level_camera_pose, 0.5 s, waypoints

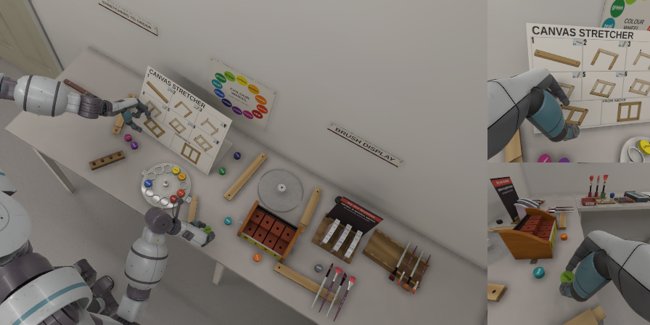R 14 1613 433, 39 84 38, 70 0 -72, 15, tips 21 32 153, 23 80 155, 9 54 86. L -283 1551 892, 51 82 -26, -45 0 -89, 31, tips 21 -23 154, 22 -93 155, 9 -54 93. Base. Camera 1682, 9 90 42, 99 -10 0
R503903358539584538570500428015t500500500i500500500m500500500 L429888473551582474455500411031t500500500i500500500m500500500 B500500500

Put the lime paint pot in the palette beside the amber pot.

R497897369522584550592500460000t501507499i501494499m500500497 L429888473551582474455500411030
